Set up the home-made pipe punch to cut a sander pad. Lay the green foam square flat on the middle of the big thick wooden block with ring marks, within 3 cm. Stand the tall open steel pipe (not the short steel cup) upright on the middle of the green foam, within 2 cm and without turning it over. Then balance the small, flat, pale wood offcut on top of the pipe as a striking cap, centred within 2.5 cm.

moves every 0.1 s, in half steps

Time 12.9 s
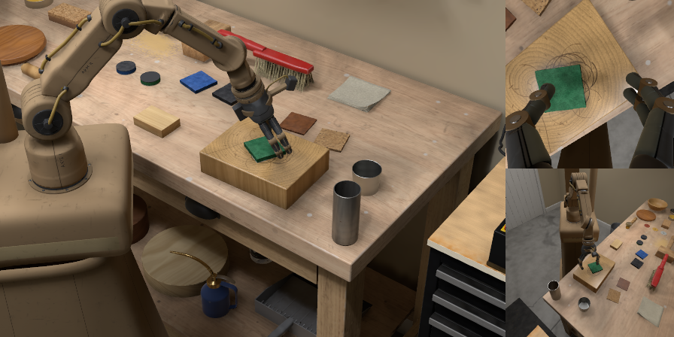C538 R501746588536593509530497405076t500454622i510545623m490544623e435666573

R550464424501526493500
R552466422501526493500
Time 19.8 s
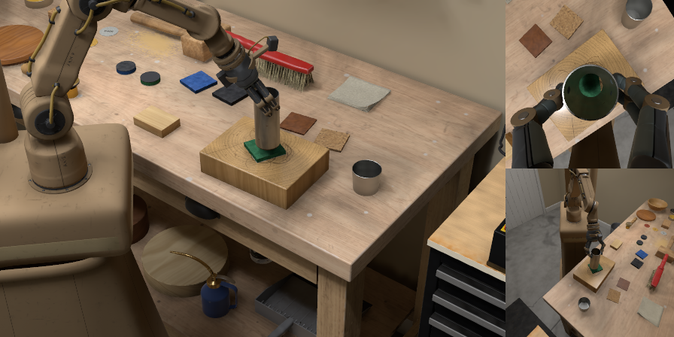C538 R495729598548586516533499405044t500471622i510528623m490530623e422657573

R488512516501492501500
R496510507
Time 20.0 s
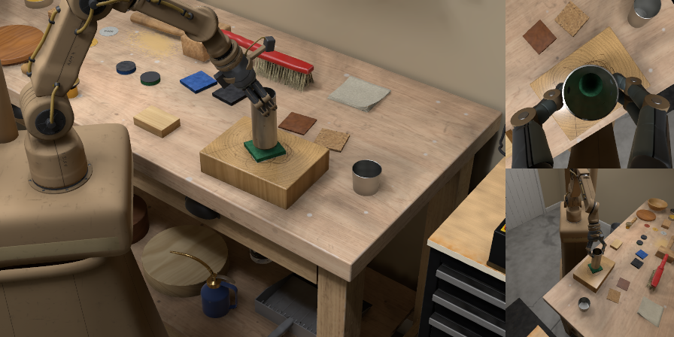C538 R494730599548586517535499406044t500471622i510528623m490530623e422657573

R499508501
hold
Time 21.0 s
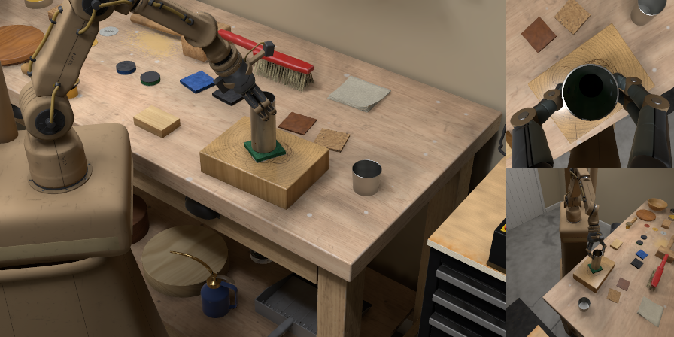C538 R493733600548586517535500406044t500471622i510528623m490530623e423657574

hold
hold
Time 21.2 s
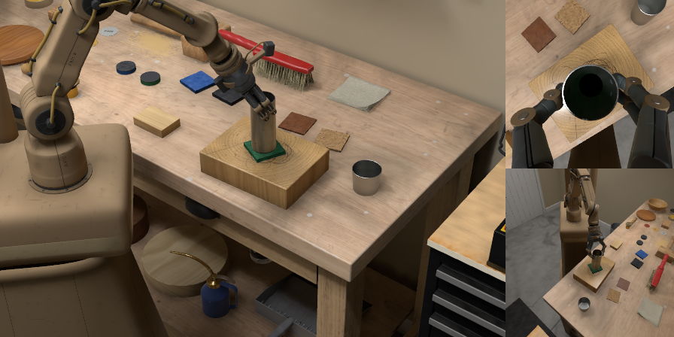C538 R493733600547586517535500406044t500471622i510528623m490530623e423657573

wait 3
R501500499t500513497i500489497m500489498
Rt500505499i500496499m500496499
Rt500499500i500501500m500501500
Rt500499500i500501500m500501500
Rt500499500i500502500m500502500
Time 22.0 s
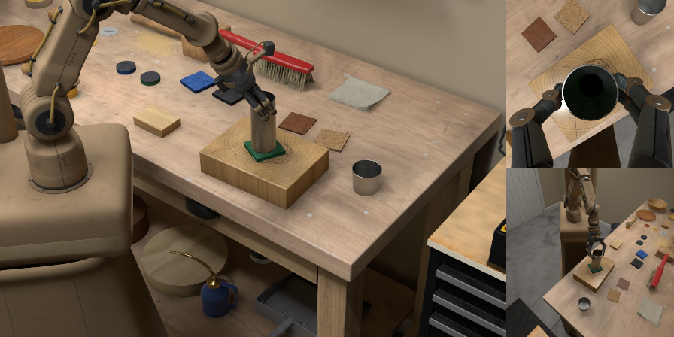C538 R493733600547586517535500406048t500469622i510530623m490532623e423657574

Rt500498500i500502500m500502500
Rt500495500i500506500m500505500
Ri500505500m500504500
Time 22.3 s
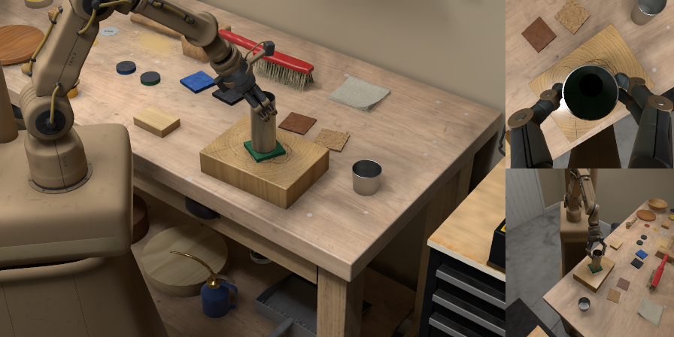C538 R493733600547586517535500406053t500466622i510533623m490534623e423657574

Ri500503500m500502500
hold
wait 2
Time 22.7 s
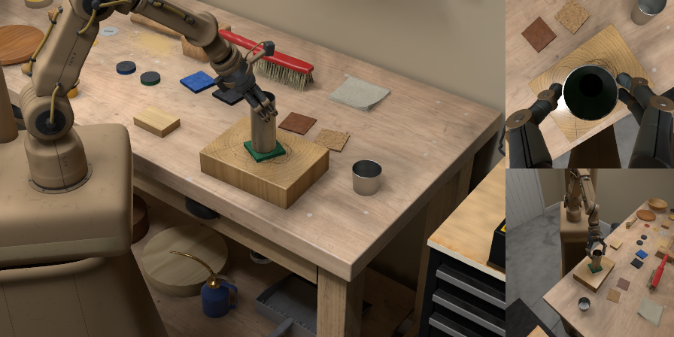C538 R493733600547586517535500406057t500464622i510535623m490535623e423657574

R497492497t500495500i500505500m500505500
R492480500t500490500i500511500m500510500
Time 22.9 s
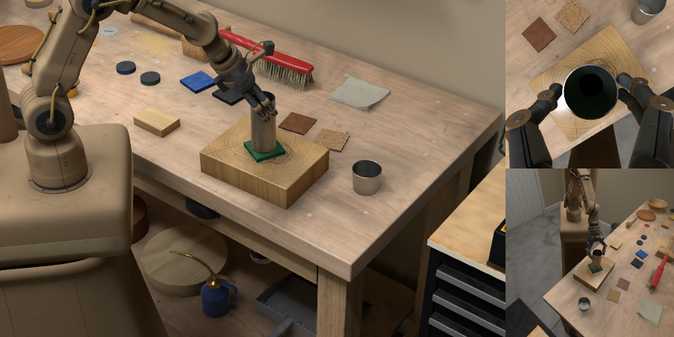C538 R493732600547586517535500406059t500463622i510536623m490536623e423657573

R479462505500498500500t500485500i500515500m500515500
R468448511500496500500t500482500i500517500m500516500
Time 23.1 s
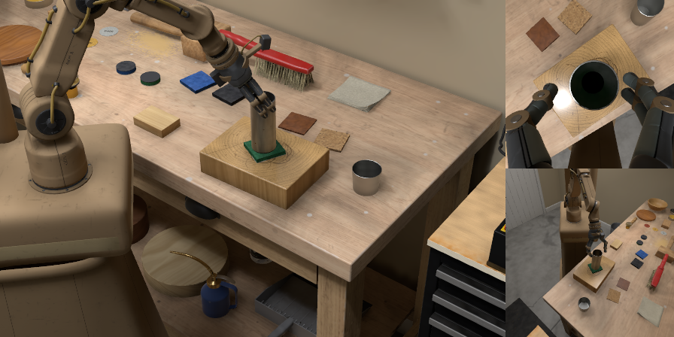C538 R491728600547586518536499407075t500455622i510544623m490544623e419655573

R448448523500492503500t500484501i500518500m500518500
R430458536500488506500t500487500i500510500m500512500
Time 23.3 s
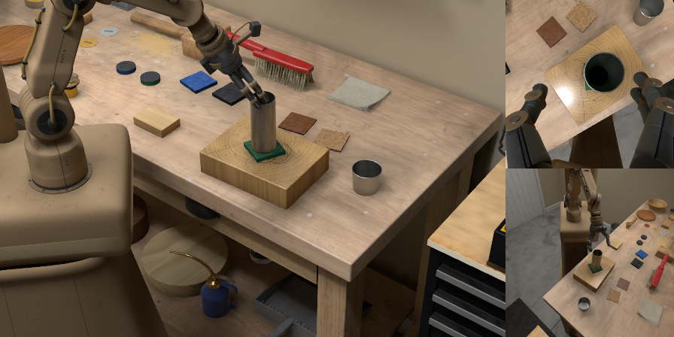C538 R485722603547586519538499408098t500443623i510556624m490556623e414653572

R421488546497484509500i500507500m500507500
R421520552496482513500i500503500
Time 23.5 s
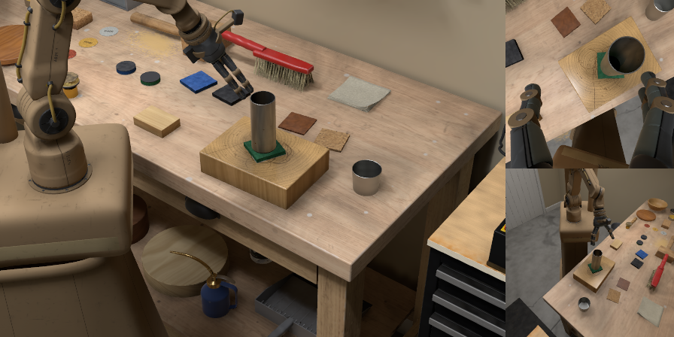C538 R476720608544588520543499410106t500437623i510561623m490562623e409652571

R425542553495482514500
R431554553495482514500
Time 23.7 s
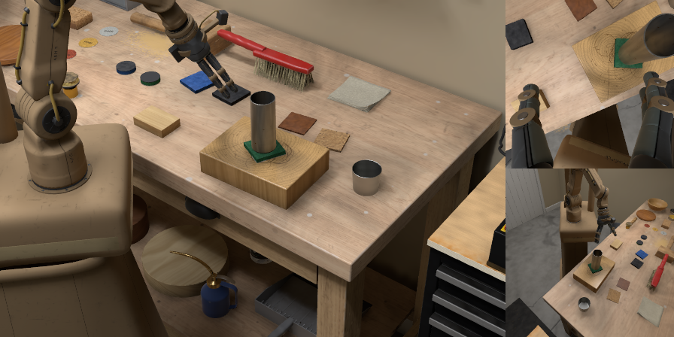C538 R468724614538590521549499413106t500436622i510563623m490563623e408652572

R432560551495480514500
R432562551493480513500
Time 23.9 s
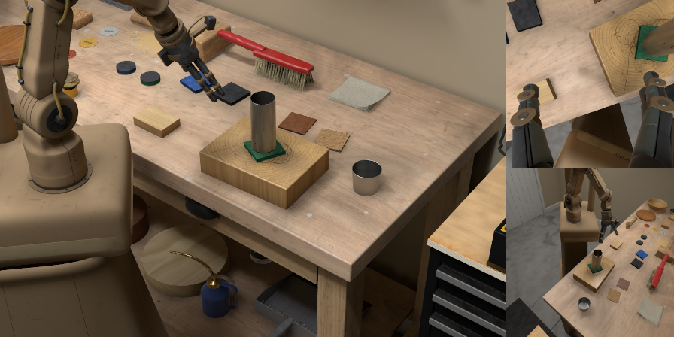C538 R460731620533592521555499417106t500436622i510563623m490563623e409652575

R432564551495480511500
R432564551495480511500
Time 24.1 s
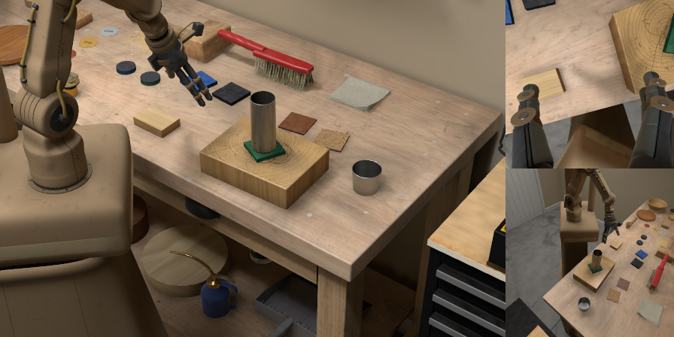C538 R453738626528594520561499421106t500436622i510563623m490563623e410654580

R433564550496480510500
R435566548496480507500
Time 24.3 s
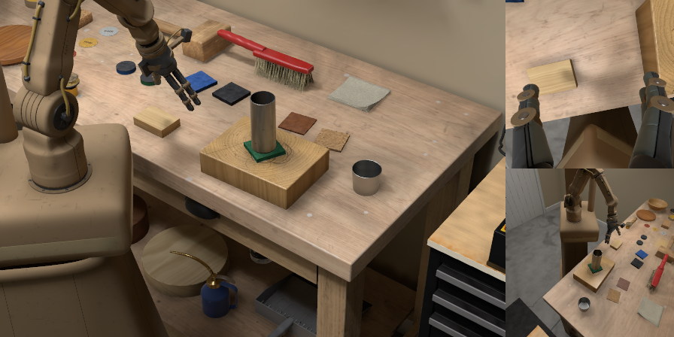C538 R445745632523595520567499426106t500436622i510563623m490563623e411656586

R440564546496482507500
R447560541499484507500
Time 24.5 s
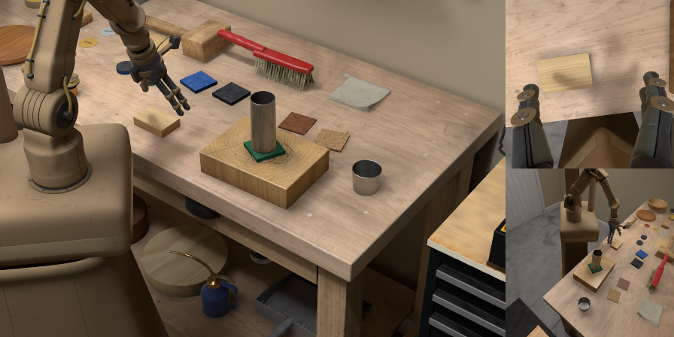C538 R438752637520596519572499430106t500436622i510563623m490563623e411659592

R461552532500486506500
R475544520500490503500
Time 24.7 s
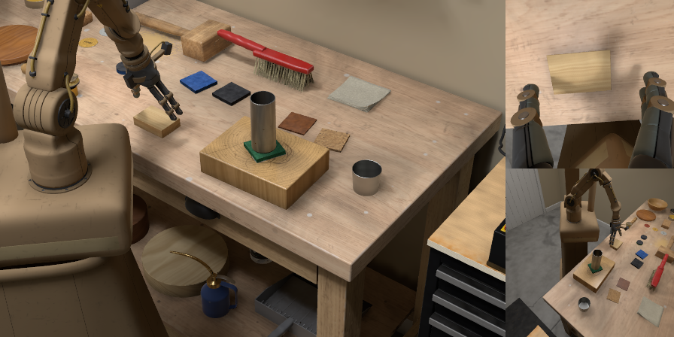C538 R434758641518597519575499434106t500436622i510563623m490563623e411663597

R488532510
R496520504501498501500
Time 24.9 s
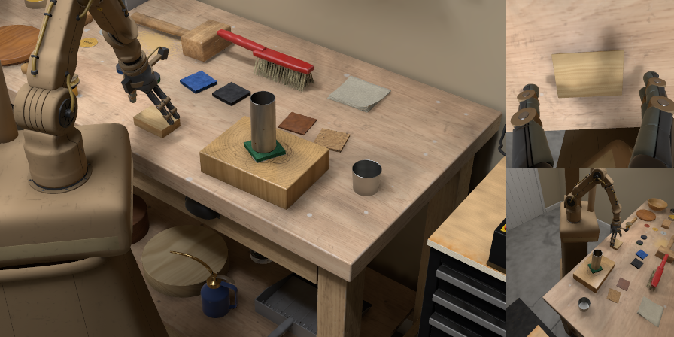C538 R432762642517597520577499436106t500436622i510563623m490563623e411665600

R500510500
hold
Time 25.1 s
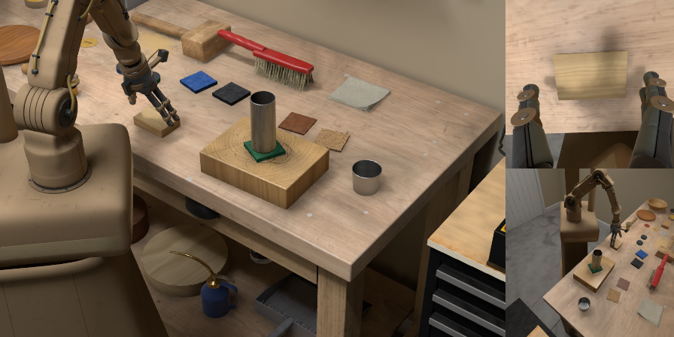C538 R432763643517597520577500436106t500436622i510563623m490563623e411666601

hold
hold
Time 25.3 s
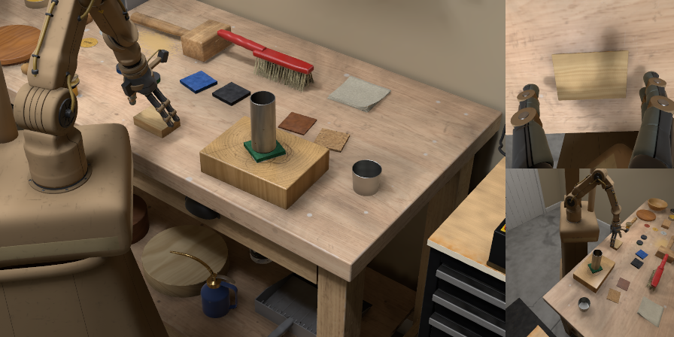C538 R432763643517597520577500436106t500436622i510563623m490563623e411666601

R503502500t500502500i500499500m500499500
R506506500t500508503i500494502m500494502
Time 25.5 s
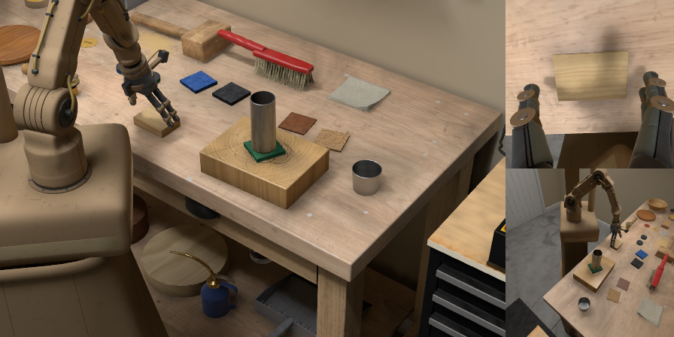C538 R432763643517597520577500436106t500438623i510562624m490562624e411666601

R506508500t500502500i500498500m500498500
R506510500t500505501i500496501m500496501
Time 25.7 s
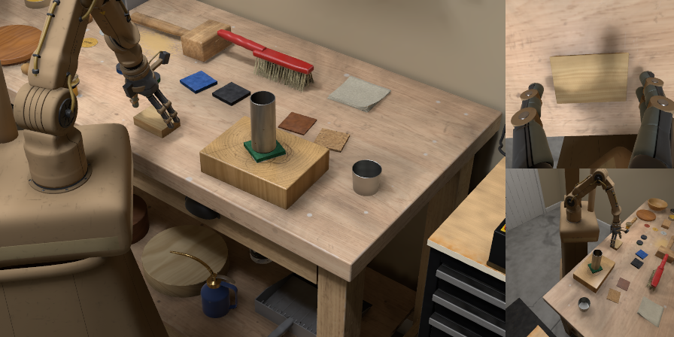C538 R433764643517597520577500436104t500441624i510559624m490559624e412666601

R506510500t500514503i500489503m500490503
R504510501t500499500i500501500m500501500
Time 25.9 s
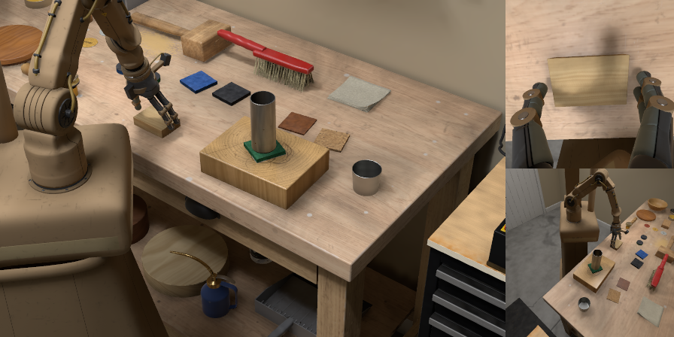C538 R433766643517597520577500436093t500448625i510554626m490555626e412667602

R504510501t500506501i500495501m500495501
R503510500t500492496i500505497m500505497
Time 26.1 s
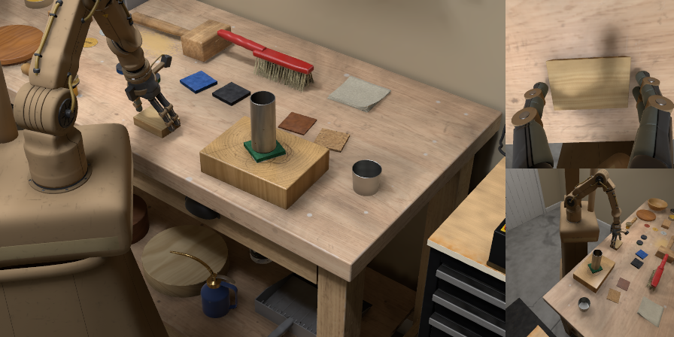C538 R433767644517597520577500436093t500447625i510554626m490554626e413668603

R503510500t500500499i500501499m500501499
R503510500t500493498i500505498m500505498
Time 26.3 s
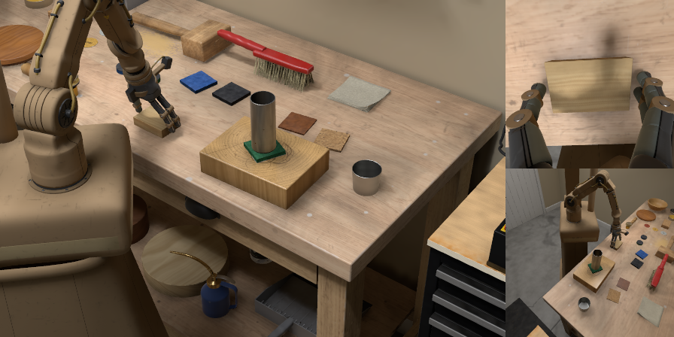C538 R433768644517597520577500436098t500444624i510557624m490557624e413669604

R503510500
R503510500t500496499
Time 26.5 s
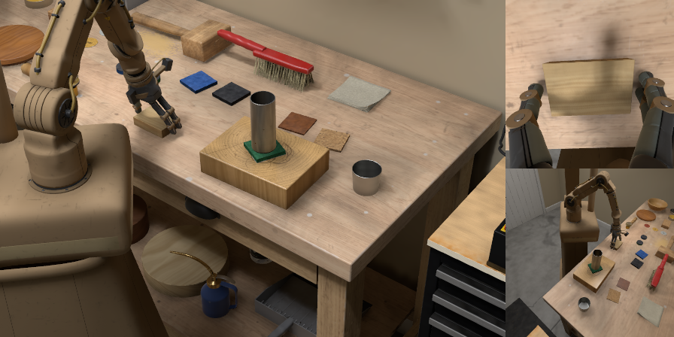C538 R433769644517597520577500436104t500440623i510558624m490558624e413670604

R501506499
hold
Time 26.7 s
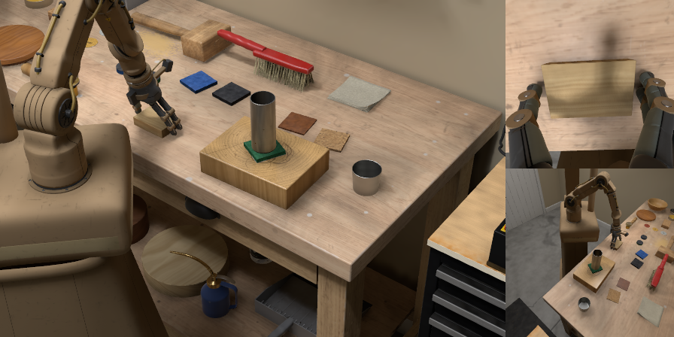C538 R433770644517597520577500436105t500440623i510559624m490559624e413670605

hold
R503500497
hold
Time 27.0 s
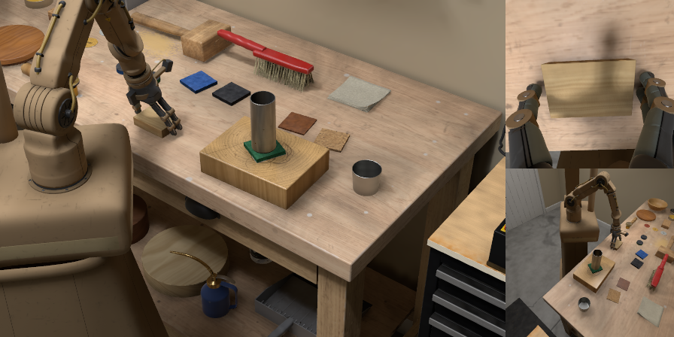C538 R434770644517597520577500436105t500439623i510559624m490559623e413670605

Rt500505500i500495500m500495500
R501500499t500511500i500490500m500490500
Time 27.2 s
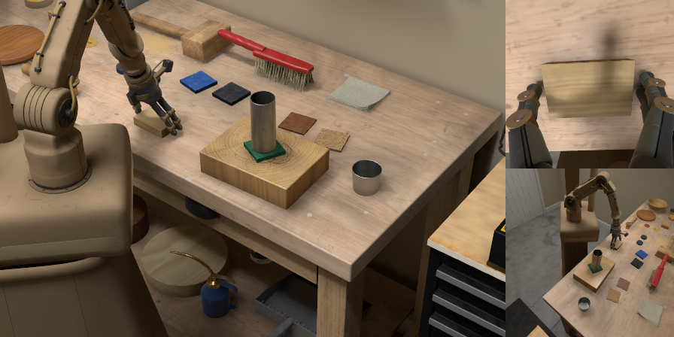C538 R434770644517597520577500436103t500441623i510558624m490558624e413671605

Rt500511500i500489500m500489500
Rt500508500i500495500m500495500
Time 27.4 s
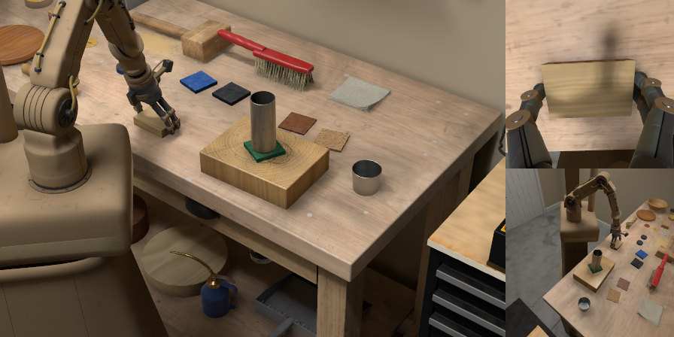C538 R434770644517597520577500436088t500448623i510550624m490550624e413671605

Rt500500501i500501500m500501500
Rt500504502i500497501m500497501
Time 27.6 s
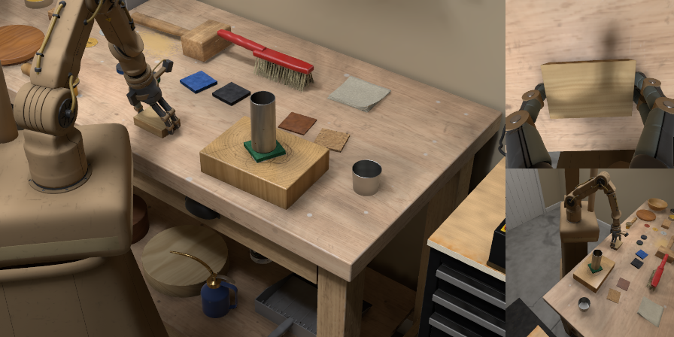C538 R434770644517597520577500436088t500448623i510551624m490551623e413671605

Rt500509502i500493502m500493502
hold
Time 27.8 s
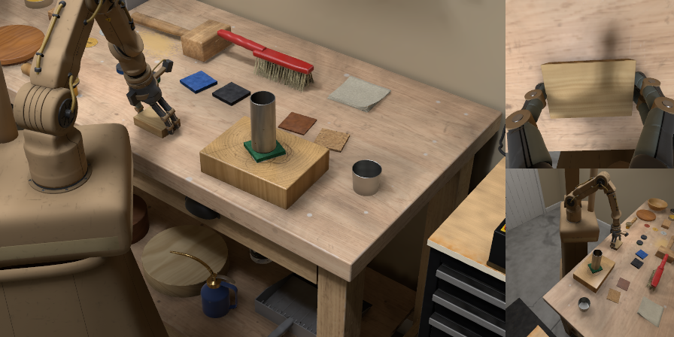C538 R434770644517597520577500436086t500449624i510550624m490550624e413671605

Rt500512500i500491500m500491500
Ri500491500m500491500
R501500499500500503500
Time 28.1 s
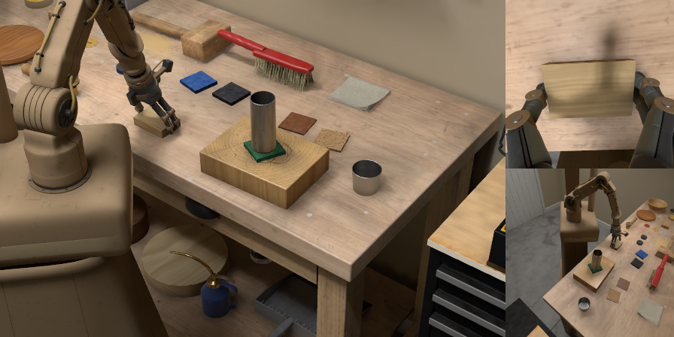C538 R434770644517597520577500436086t500450623i510549624m490549624e413671605

hold
R501500499500500500500m500491501
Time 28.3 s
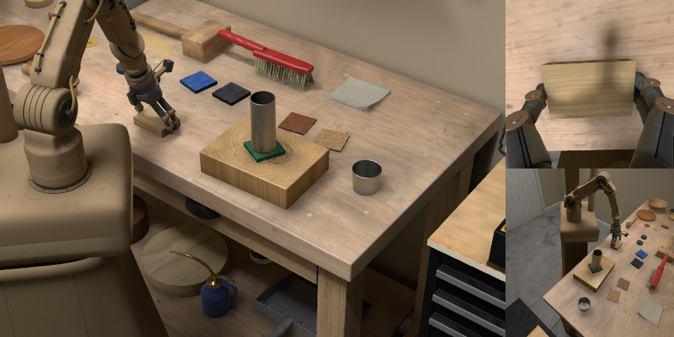C538 R434770644516597520577501436086t500450623i510549624m490549623e414671605

hold
hold
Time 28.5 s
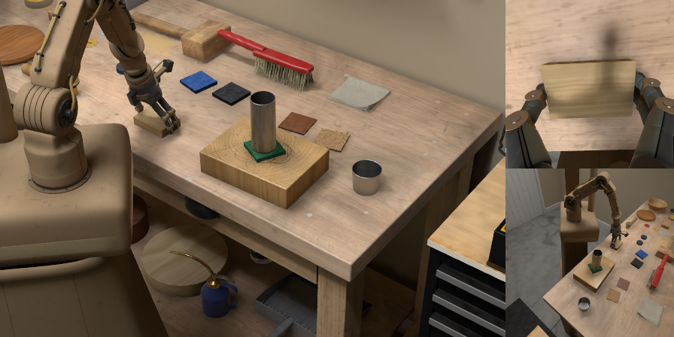C538 R434770644516597520577500436086t500450623i510549624m490549623e414671605

hold
R504490496
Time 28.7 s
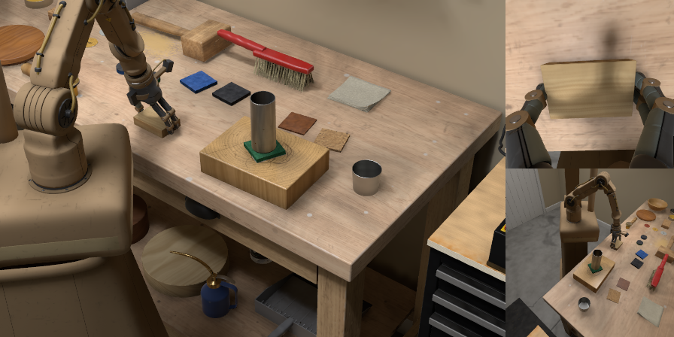C538 R434770644516597520577500436086t500450623i510549624m490549623e414671605

R508478491500502500500
R515458487499506499500
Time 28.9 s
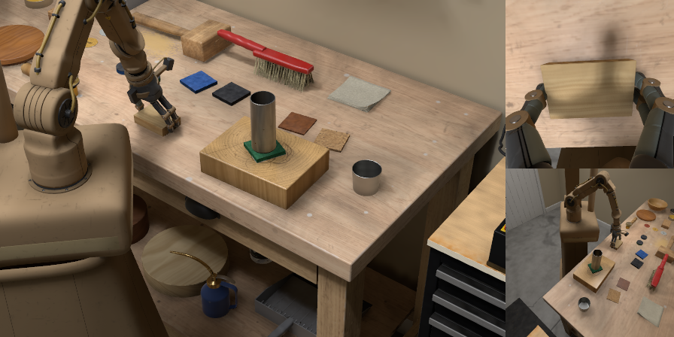C538 R434768643516597520576500436086t500450623i510549624m490549623e413669603

R521438484500508497500
R529422478500508497500
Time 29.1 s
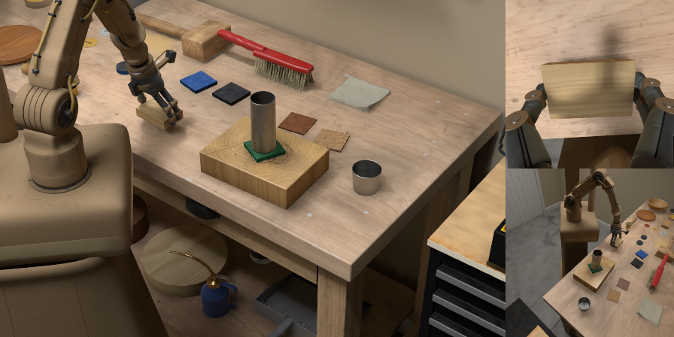C538 R436761642518596519574499433086t500450623i510549624m490549623e413665599

R539414471499510499500
R548414463500512500500
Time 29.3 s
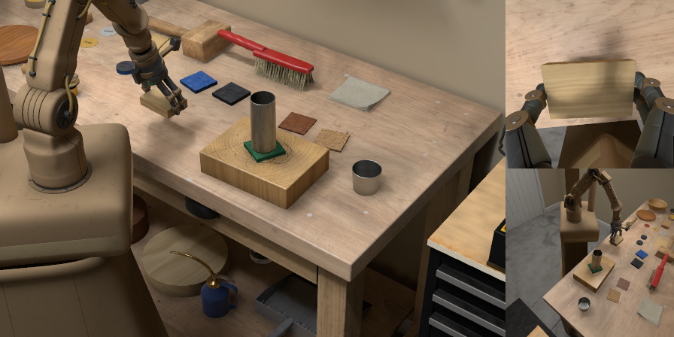C538 R440751639519596518572499431086t500450623i510549624m490549623e412660593

R555418459500514500500
R561424456497516500500
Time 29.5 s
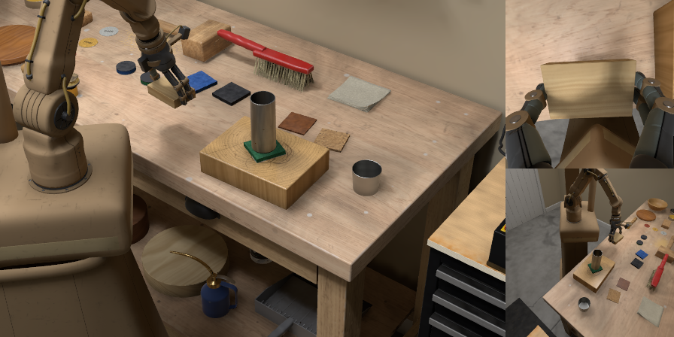C538 R446742634520596518568500427086t500450623i510549624m490549623e412657587

R567428453497518500500
R571436449497520500500
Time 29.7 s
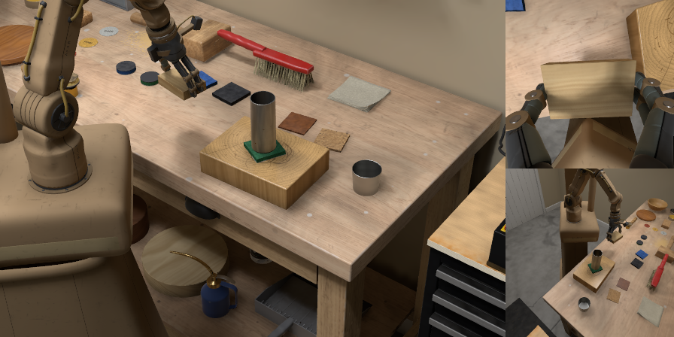C538 R453734629520597516563500423086t500450623i510549624m490549623e412655583

R575442444497520500500
R576446443500520500500
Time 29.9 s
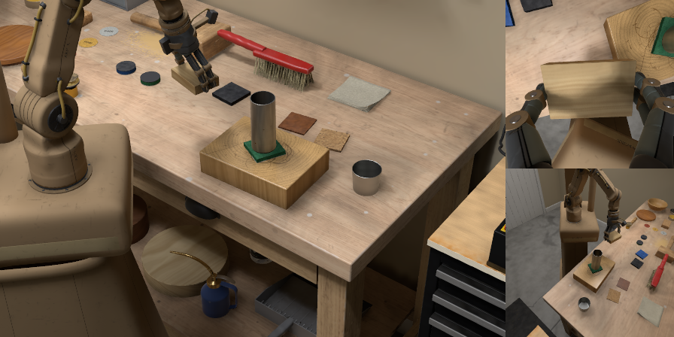C538 R461728623521597514557500418086t500450623i510549624m490549623e413655580

R578450441500520500500
R579454440500522497500
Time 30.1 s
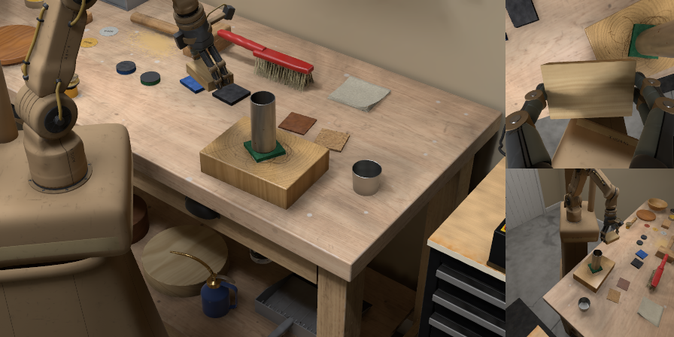C538 R469722617521597513551501414086t500450623i510549624m490549623e416655578

R580458441501522496500
R582468440501520496500
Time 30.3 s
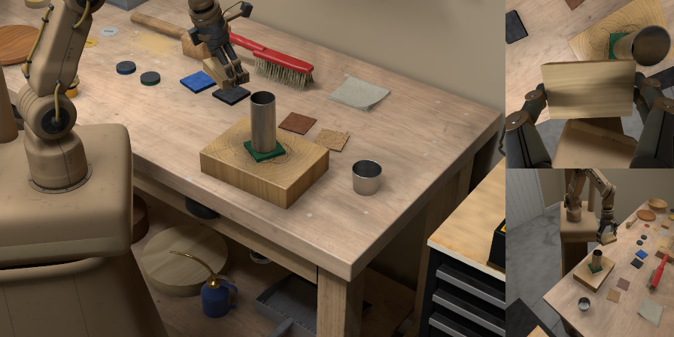C538 R478717611523596512544501410086t500450623i510549624m490549623e419656577

R580482438501520493500
R567506450498516496500
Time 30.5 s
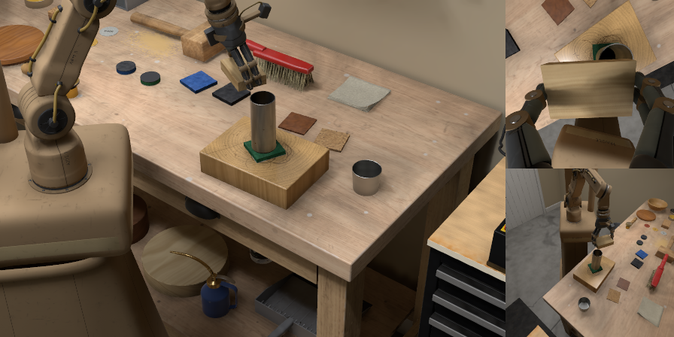C538 R487715604526596511537501407086t500450623i510549624m490549623e423658576

R547526465497510500500
R529530478499506501500
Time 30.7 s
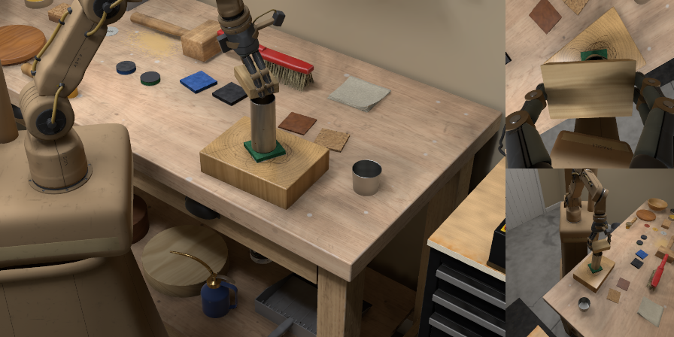C538 R492718600525596510534501406086t500450623i510549624m490549623e428660576

R515526487499502501500
R507516493499500501500
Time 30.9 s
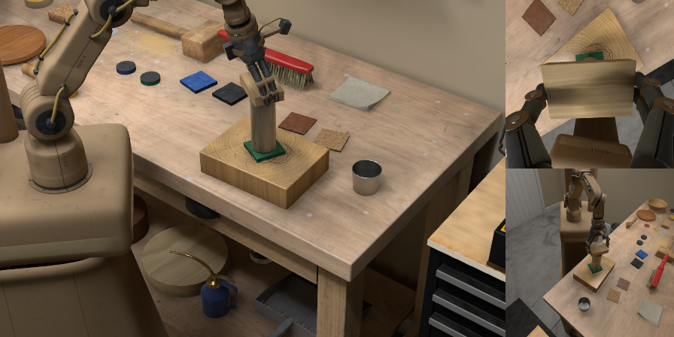C538 R493721599525597509533501405086t500450623i510549624m490549623e430662576

R503508497
hold
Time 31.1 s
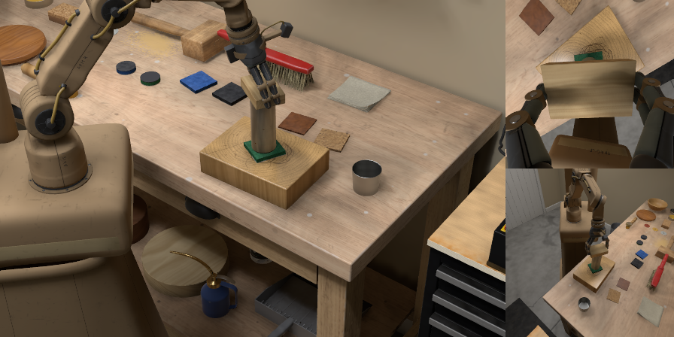C538 R494722599524597509533501406086t500450623i510549624m490549623e430662576

hold
R501500499
hold
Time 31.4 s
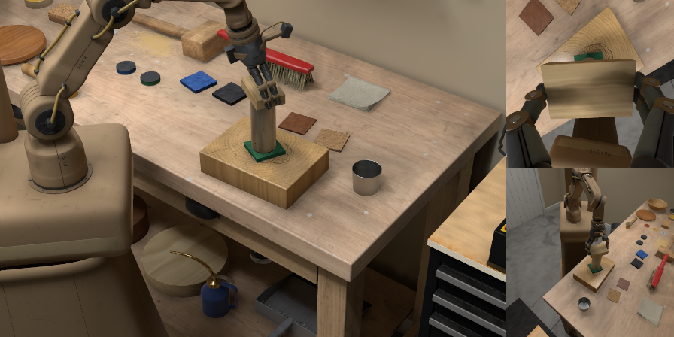C538 R494722599524597509533500406086t500450623i510549624m490549623e430662576

hold
R500502497
R500506497
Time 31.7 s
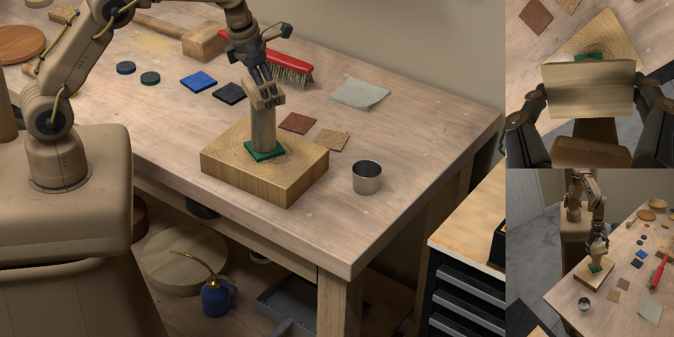C538 R494722599524597509533500406086t500450623i510549624m490549623e430662576

R500508497
R501508499
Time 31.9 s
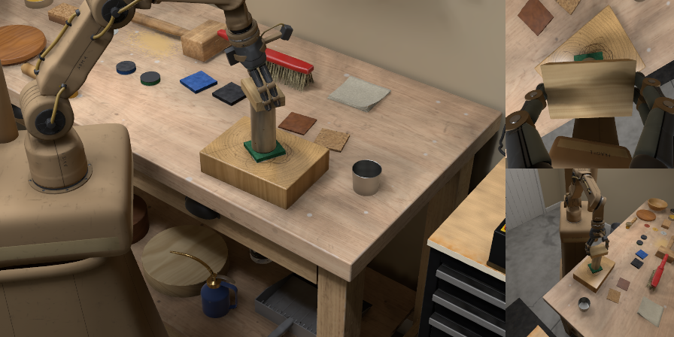C538 R494723599524597509533500406086t500450623i510549624m490549623e430662576

R501508499
R500508497
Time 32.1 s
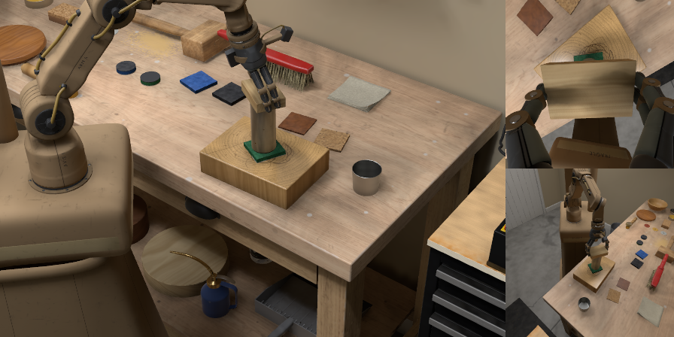C538 R494724599524597509533500406086t500450623i510549623m490549623e430662576

R501500499
R501498499
